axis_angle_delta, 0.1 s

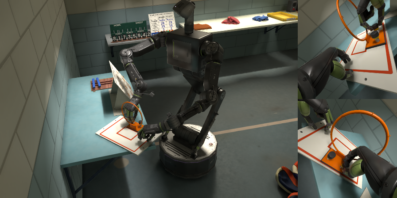R 554 -46 767, 8 -4 -100, 99 15 8, 19, tips 14 30 124, 25 62 126, 7 65 126, -10 40 66, -22 39 59. L 631 137 739, 26 -31 -91, -57 71 -41, 29, tips 15 -25 124, 24 -69 125, 6 -70 125, -10 -40 66, -22 -39 59. Base. Camera 1428 1037 1724, -59 -62 -51, -70 71 -6

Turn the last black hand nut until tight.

right position: 0.1 0.0 -0.1; rotation: 0.07 -0.05 -1.00 28.2; gripper: 0.2; thumb: 0.2 1.1 -0.4; index: -0.2 -0.4 -0.3; middle: 0.0 -0.8 -0.4; ring: 0.0 0.1 -0.2; little: 0.0 0.0 -0.2
left position: -0.2 0.1 -0.9; rotation: 0.07 0.94 -0.32 0.3; gripper: 4.2; thumb: -0.1 1.3 0.1; index: 0.0 0.0 0.0; middle: 0.0 0.0 0.0; ring: 0.0 0.0 0.0; little: 0.0 0.0 0.0
base: 0.0 0.0 0.0
